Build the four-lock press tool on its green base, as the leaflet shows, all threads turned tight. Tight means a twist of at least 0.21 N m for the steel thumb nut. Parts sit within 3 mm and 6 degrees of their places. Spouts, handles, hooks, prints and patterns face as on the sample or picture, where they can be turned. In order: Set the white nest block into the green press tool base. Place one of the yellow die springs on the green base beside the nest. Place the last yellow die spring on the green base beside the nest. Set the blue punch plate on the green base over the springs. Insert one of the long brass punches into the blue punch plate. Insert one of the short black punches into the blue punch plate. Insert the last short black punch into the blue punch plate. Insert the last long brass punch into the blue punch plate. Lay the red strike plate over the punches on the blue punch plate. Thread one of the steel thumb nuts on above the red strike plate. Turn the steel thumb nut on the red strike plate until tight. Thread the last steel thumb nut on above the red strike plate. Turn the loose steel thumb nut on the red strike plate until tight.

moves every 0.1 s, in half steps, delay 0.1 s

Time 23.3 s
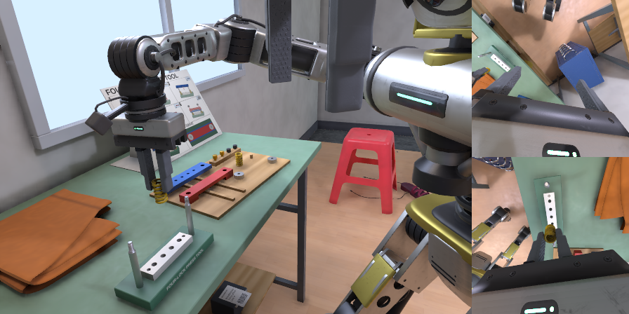C522 R458563370500600500407500537022e495509428 L511513314500600500521500402110e569476273

R463498435500512500500
R473502456500508502500
R485504475500506502500
R493502491
R496502498
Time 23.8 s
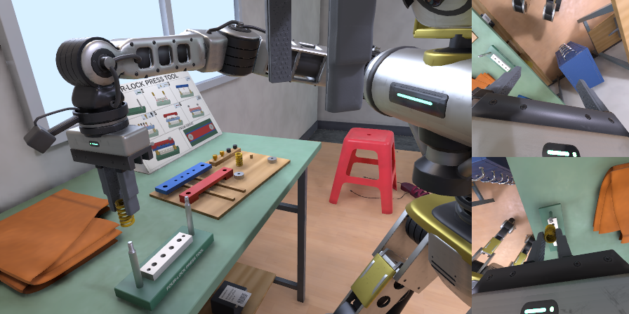C522 R451563356500600500410500544022e496512412 L511513314500600500521500402110e569476273

hold
hold
hold
R500516502
R500534502
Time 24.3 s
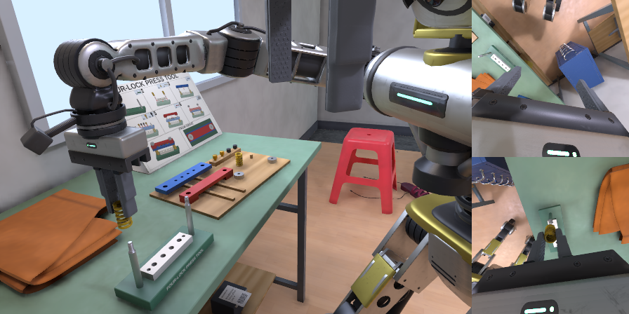C522 R451565356500600500410500544022e496513412 L511513314500600500521500402110e569476273

R498546502
R498546500
R500546500
R502544498
R500552500
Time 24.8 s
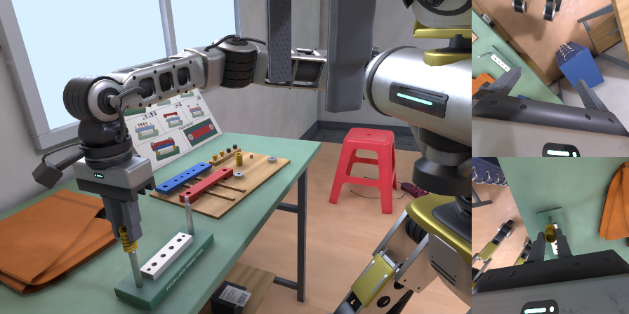C522 R451577356500600500410500544022e495519413 L511513314500600500521500402110e569476273

R500560500
R500562500
R500556500
R500542500
R500526500
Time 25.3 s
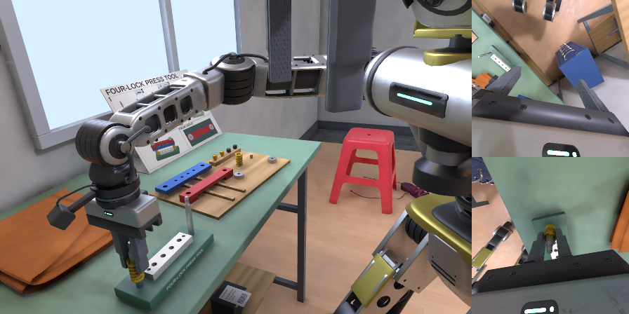C522 R451592356500600500410500544022e494527413 L511513314500600500521500402110e569476273

R500512500
hold
hold
R500502500500500500516
R500500500
hold
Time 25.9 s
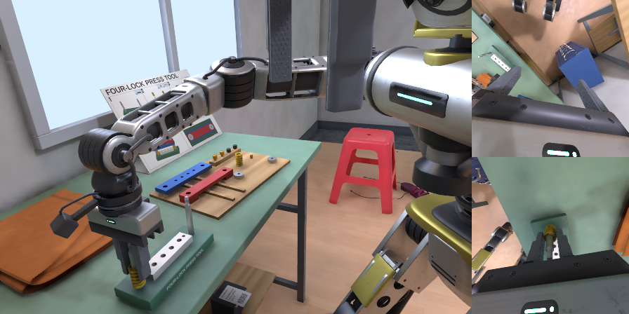C522 R451594356500600500410500544038e494527413 L511514314500600500521500402110e569476273

R500496500
R500484500
R500466502
R503442510
R508428523
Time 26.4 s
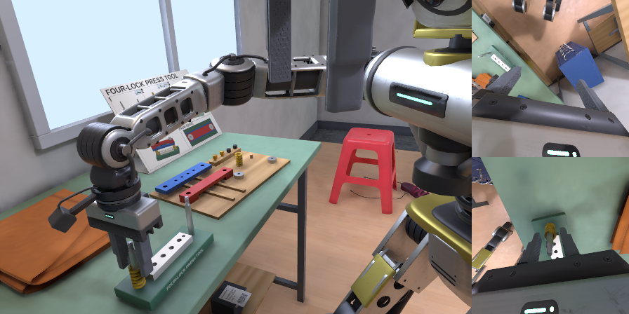C522 R451589357500600500410500544038e494523415 L511513314500600500521500402110e569476273

R520438554
R529456584e500456600
R532472601e508466614
R535482603e515476611
R537488605
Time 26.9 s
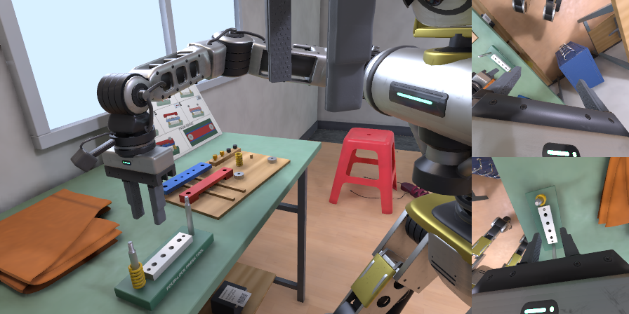C522 R457575376499600500410499544038e495513440 L511513314500600500521500402110e569476273

R537492605
R535498607
R535500607
R537502605
R537502605
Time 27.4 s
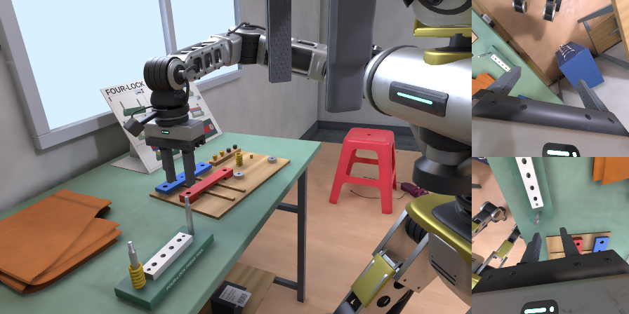C522 R467574405499600500410500544038e506513469 L511514314500600500521500402110e569476273

R535504605
R535508603e568516575
R537508603
R537508603
R535510603
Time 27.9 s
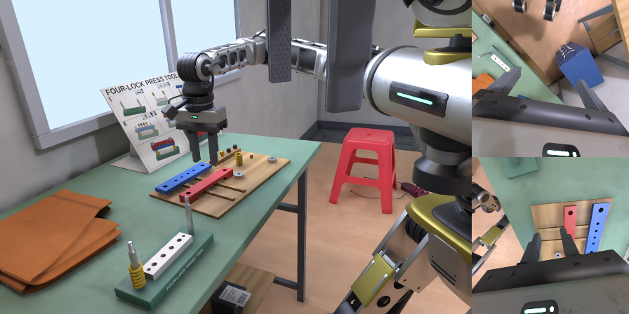C522 R476575433500600500410500544038e526520490 L511514314500600500521500402110e569476273

R535512603
R535514603
R535516603
R535518603
R534522601
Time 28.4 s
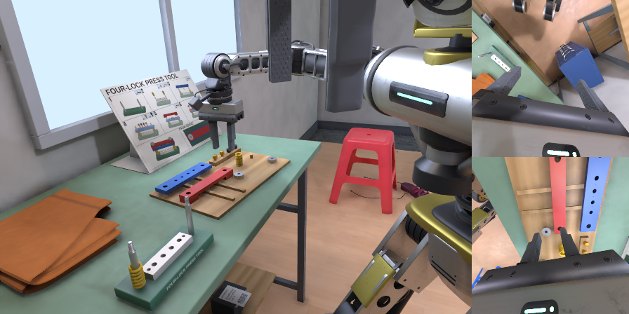C522 R486579462500600500410500544038e549531501 L511513314500600500521500402110e569476273

R531526591
R526528580e555532504
R518528556
R509524531
R503514514
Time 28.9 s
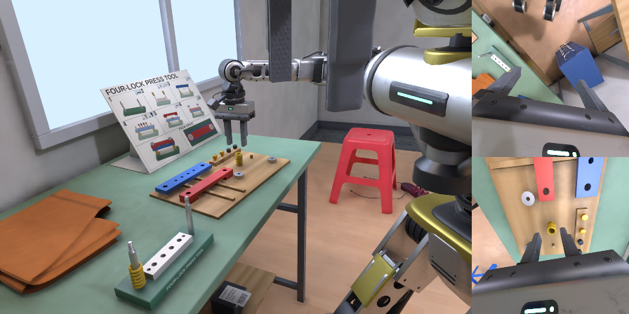C522 R493586482500600500410500544038e562538502 L511513314500600500521500402110e569476273

hold
hold
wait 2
R502512498
R502526498
R500534498
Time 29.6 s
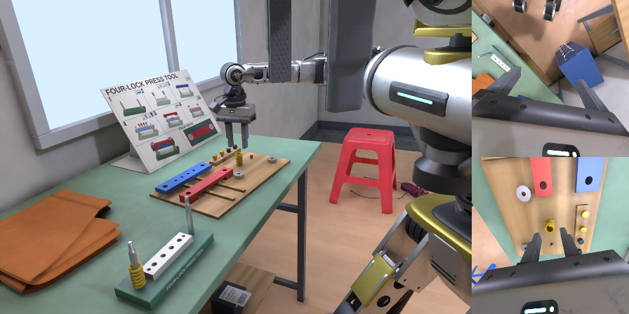C522 R493589483500600500410500544038e563538502 L511513314500600500521500402110e569476273

R500536500
R500530500
R500520500
R500510500
R500504500
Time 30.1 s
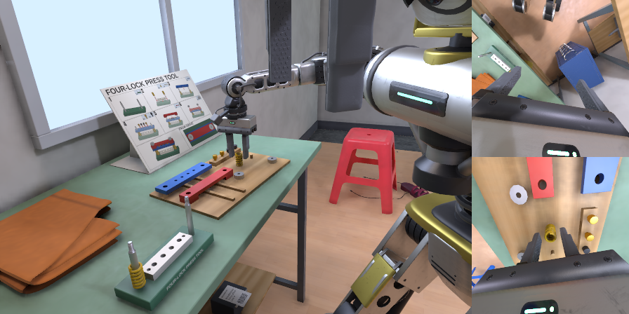C522 R493597483500600500410500544038e562537502 L511513314500600500521500402110e569476273

hold
hold
R500500500498500500462
hold
hold
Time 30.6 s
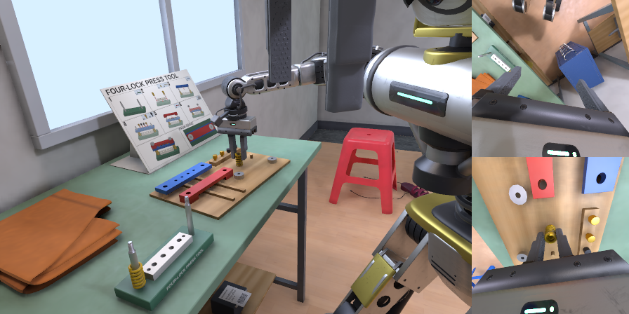C522 R493597483500600500410500544022e563537502 L511513314500600500521500402110e569476273

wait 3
R500496500
R500484500
R500472500
R500462498
R497458490
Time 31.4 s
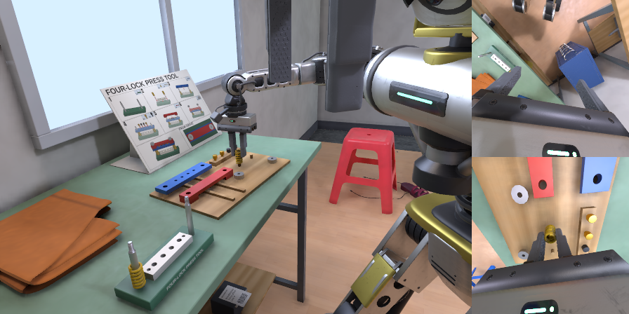C522 R493593483500600500410500544022e563537502 L511513314500600500521500402110e569476273

R491454469
R484454443
R478456424
R475460412
R474464406
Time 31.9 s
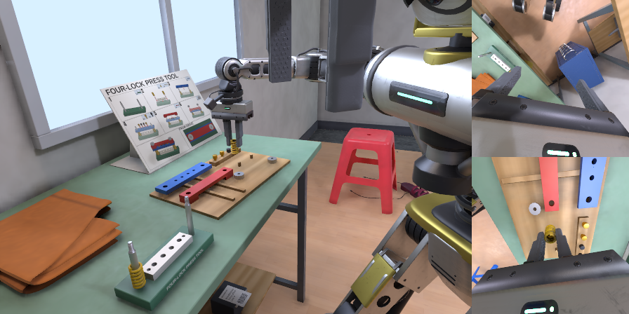C522 R489581469500600500410500544022e552532501 L511513314500600500521500402110e569476273

R474466404
R474470402500500500500
R472472402e422456466
R472474402e423450458
R472472402
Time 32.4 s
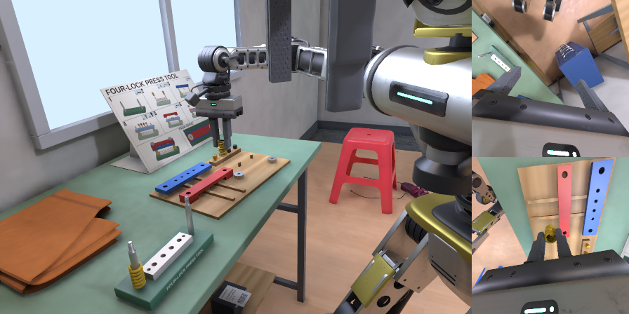C522 R482572443500600500410500544022e530520493 L511513314500600500521500402110e569476273

R474474402
R472476402
R472480402
R472480402
R472480402e446468421
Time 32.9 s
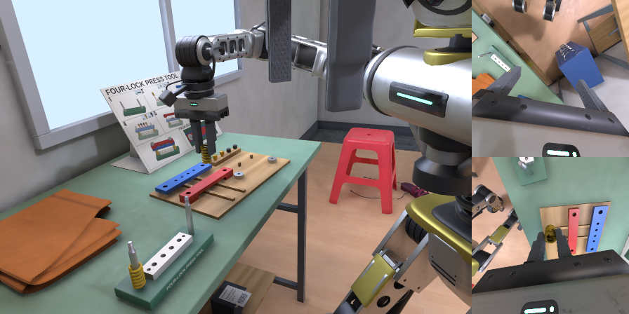C522 R475566416500600500410500544022e512511475 L511513314500600500521500402110e569476273

R472484404e451470419
R477488416
R481494432
R487500455
R493504473
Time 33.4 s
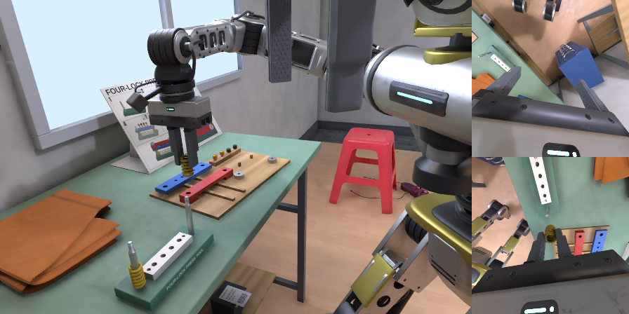C522 R469562393500600500410500544022e502506456 L511514314500600500521500402110e569476273

R497504488
hold
hold
hold
hold
R500516500
